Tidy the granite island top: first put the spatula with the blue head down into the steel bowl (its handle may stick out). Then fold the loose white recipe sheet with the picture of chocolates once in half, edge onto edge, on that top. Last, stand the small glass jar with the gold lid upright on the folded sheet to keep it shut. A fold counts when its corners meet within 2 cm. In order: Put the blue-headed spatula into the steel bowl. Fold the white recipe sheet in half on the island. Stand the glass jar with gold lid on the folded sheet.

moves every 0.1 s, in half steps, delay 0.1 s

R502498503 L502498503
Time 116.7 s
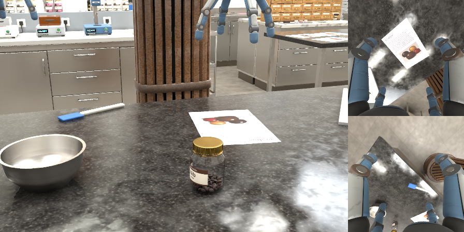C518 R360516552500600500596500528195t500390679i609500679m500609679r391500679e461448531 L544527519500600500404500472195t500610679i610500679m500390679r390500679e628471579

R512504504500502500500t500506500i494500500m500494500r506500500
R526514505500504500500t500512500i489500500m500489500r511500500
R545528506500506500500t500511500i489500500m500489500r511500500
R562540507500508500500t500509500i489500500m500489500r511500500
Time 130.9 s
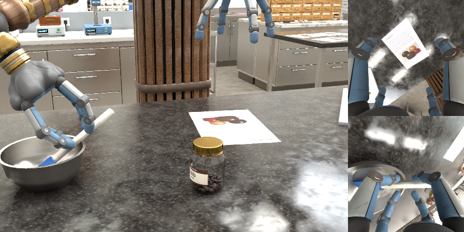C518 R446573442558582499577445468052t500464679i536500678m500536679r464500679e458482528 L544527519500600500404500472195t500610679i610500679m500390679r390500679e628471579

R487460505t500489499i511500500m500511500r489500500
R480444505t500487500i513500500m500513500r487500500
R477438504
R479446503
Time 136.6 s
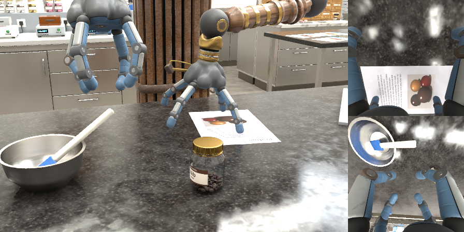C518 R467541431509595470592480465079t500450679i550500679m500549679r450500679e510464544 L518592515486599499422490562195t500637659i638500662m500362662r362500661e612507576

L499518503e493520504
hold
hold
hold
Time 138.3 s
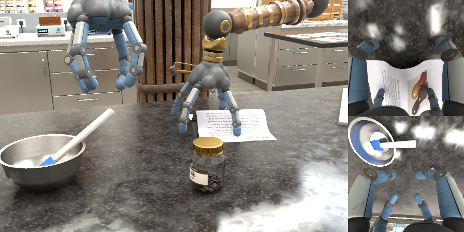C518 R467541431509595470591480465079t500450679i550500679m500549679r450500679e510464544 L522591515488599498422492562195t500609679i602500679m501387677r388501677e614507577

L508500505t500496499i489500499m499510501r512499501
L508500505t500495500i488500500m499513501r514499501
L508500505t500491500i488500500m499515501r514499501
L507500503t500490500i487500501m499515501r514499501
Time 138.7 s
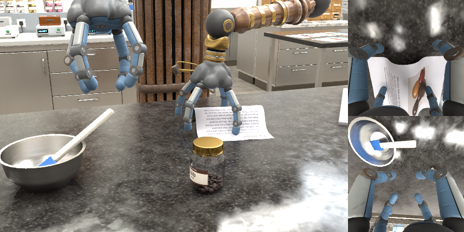C518 R467541431509595470591480465079t500450679i550500679m500549679r450500679e510464544 L524591515488599498422491562180t500601679i586500679m501401678r402501678e616506578

L507500503t500491500i488500500m500514501r514499501
L507502503t500493500i488500500m500514501r513499501
L505502504t500493500i488500500m500513500r512500500
L505502504t500491500i489500500m499513500r512500500
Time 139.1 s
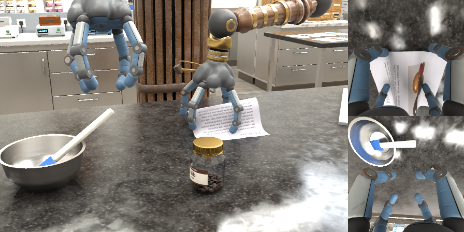C518 R467541431509595470592480465079t500450679i550500679m500549679r450500679e510464544 L525590515487599498422491562154t500589679i571500679m501416679r415500679e617506578

L507502503t500490500i495500500m499513500r512500500
L508502505t500490500i496500500m499513501r513499501
L508502505t500490500m500513501r512499501
L507502503t500490500m500505500r512499500
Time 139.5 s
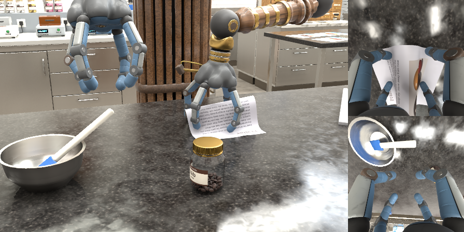C518 R467541431509595470591480465079t500450679i550500679m500549679r450500679e510464544 L526591516487599498422491562131t500579679i564500679m500428679r426501679e618507579

L507502503t500490500m500505500r505499500
L507502503t500489500m499504500r505500500
L507502503t500498499i493500499m499506499r505500499
L508500505t500496499i487500498m499512499r511499499
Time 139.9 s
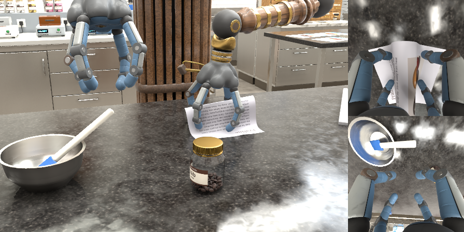C518 R467541431509595470591480465079t500450679i550500679m500549679r450500679e510464544 L528591516487599498422491562110t500566679i562500679m501436679r436501679e620507579

L508500505t500496499i486500498m499512498r512499498
L507498503t500494500i490500499m499510499r510499499
L507498503t500499501i510500501m500493501r494500501
L507498503m500490502
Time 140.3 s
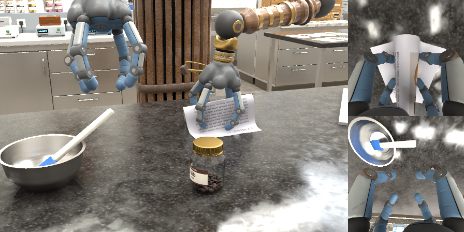C518 R467541430509595470592480465079t500450679i550500679m500549679r450500679e510464544 L529591516486599498422490562091t500560678i548500677m500449677r448500677e621507580

L507498503r491500501
L507498503r495500501
L507498503m500496500
L507498503r499500500
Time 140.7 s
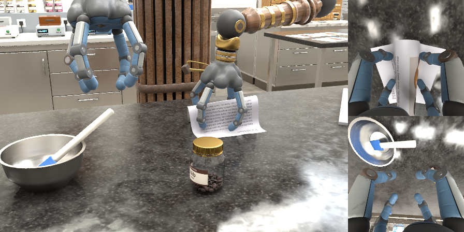C518 R467541431509595470591480465079t500450679i550500679m500549679r450500679e510464544 L531591516486599498422490562102t500561679i561500678m500440679r439500679e622507581

L507498503
L507498503m499500501
Lm499501500
Lm500501500
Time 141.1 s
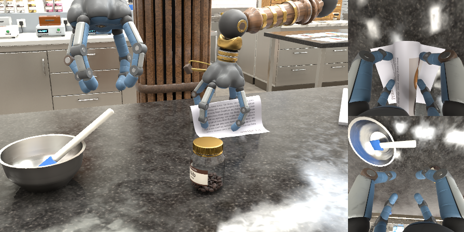C518 R467541431509595470592480465079t500450679i550500679m500549679r450500679e510464544 L532591517486599498422490562105t500561679i561500678m500437679r438500679e623506581

L499498503
hold
Lt500497500i498500501m500503500r503500500
L504498502t500491500i492500501m500508500r508500500
L507496503t500487500i488500500m500512500r512500500
L507496503t500487500i487500500m500512500r512500500
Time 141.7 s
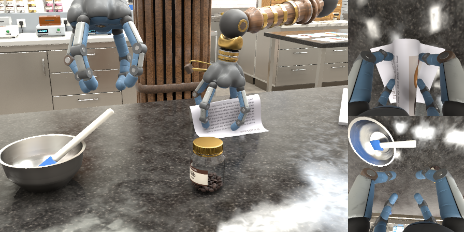C518 R467541431509595470592480465079t500450679i550500679m500549679r450500679e510464544 L532590517486599498422490562094t500556679i557500679m500442679r443500679e623506582

L507496503t500487500i487500500m500512500r512500500
L507498503499500498500t500487500i488500500m500512500r512500500
L507498503500500496500t500487500i487500500m500512500r512500500
L507498503501500495500t500487500i487500500m500513500r512500500
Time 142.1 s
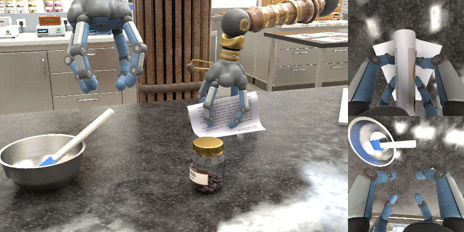C518 R467541431509595470592480465079t500450679i550500679m500549679r450500679e510464544 L534590517488599498422491562059t500537679i540500679m500459679r459500679e624506582

L507498503501500495500t500487500i487500500m500513500r512500500
L507498503500500493500t500487500i487500500m500513500r513500500
L505496504500500493500t500488499i486500499m500513499r513500499
L505496504500500493500t500494499i488500499m500513499r513500499
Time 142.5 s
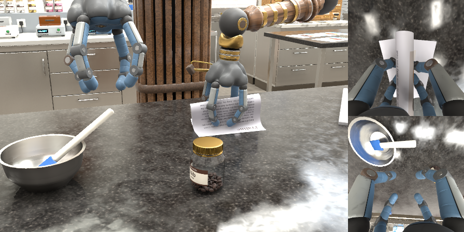C518 R467541431509595470592480465079t500450679i550500679m500549679r450500679e510464544 L536590517492600499421495562028t500521679i525500680m500474679r473500679e623504580

L507496503500500493500t500496499i493500499m500506499r506500499
L505496501501500495500i496500500m500505500r505500500
L505496501501500495500i497500499m500502499r502500499
L507498503500500493500t500496498i493500496m500507497r506500497
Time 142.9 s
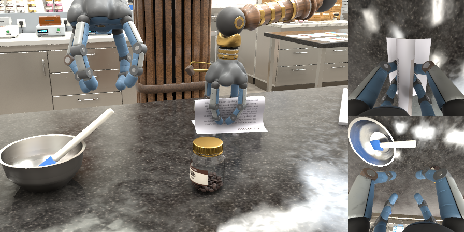C518 R467541431509595470592480465079t500450679i550500679m500549679r450500679e510464544 L537589517496600500421497562017t500517678i518500679m500481679r481500679e622502579

L505496504t500495498i493500496r506500497
L505496504501500497500
L507496503i498500499
L504496502
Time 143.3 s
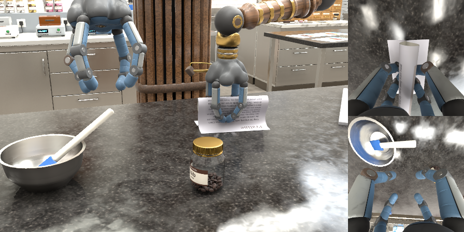C518 R467541431509595470592480465079t500450679i550500679m500549679r450500679e510464544 L538589517500600500421500561008t500513677i513499676m500486676r486500676e621501579

Li498501499
hold
Lm500502499
hold
L501482502
L502464499
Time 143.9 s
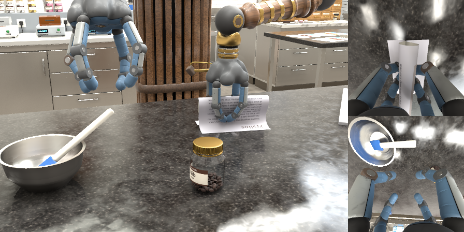C518 R467541431509595470592480465079t500450679i550500679m500549679r450500679e510464544 L538588517500600500421500561007t500513677i513499676m500487676r486500676e622500578

L502448496e500482496
L501442497497500499500e502478496
L502444496490500499500e509476499
L509452495483500499500
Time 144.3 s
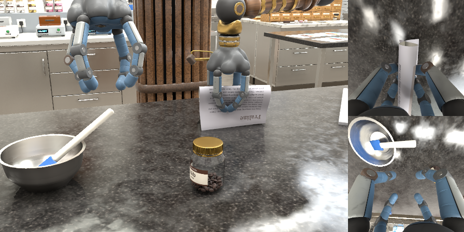C518 R467541430509595470592480465079t500450679i550500679m500549679r450500679e510464544 L539579516500600499421500561007t500513677i513499676m500487676r486500676e623496578

L513464495477500497500
L514474496472500496500
L512480497471500494500
L511484498472500496500
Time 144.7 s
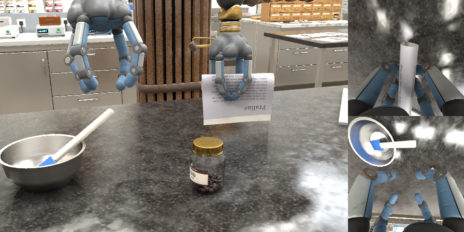C518 R467541431509595470592480465079t500450679i550500679m500549679r450500679e510464544 L542570514502598480421514560007t500513677i513499676m500487676r486500676e630490581

L507500508475500497500
L504520519480500498500
L498534524485500498500
L496540528487500498500
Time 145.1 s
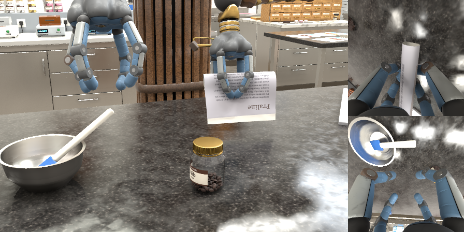C518 R467541431509595470592480465079t500450679i550500679m500549679r450500679e510464544 L543572515505593464422526557007t500513677i513499676m500487676r486500676e633492584

L495544531490500499500
L497544530490500499500
L497544530490500499500e504542514
L495544531490500499500
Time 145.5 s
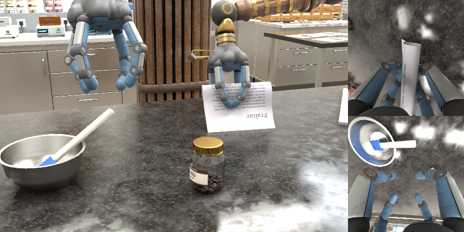C518 R467541431509595470592480465079t500450679i550500679m500549679r450500679e510464544 L542581521506590456422531554007t500513677i513499676m500487676r486500676e634500587

L496540528490500499500
L498536524493500500500
L498522515496500500500
hold
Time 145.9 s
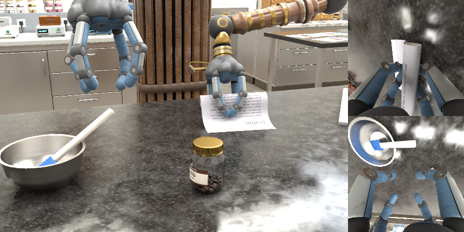C518 R467541431509595470592480465079t500450679i550500679m500549679r450500679e510464544 L542590526506587451422535552007t500513677i513499676m500487676r486500676e634506589

L499500503
hold
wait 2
L497496507509500499500m500501500
L491494512520500502500t500504500i503501501m500496501r496500501
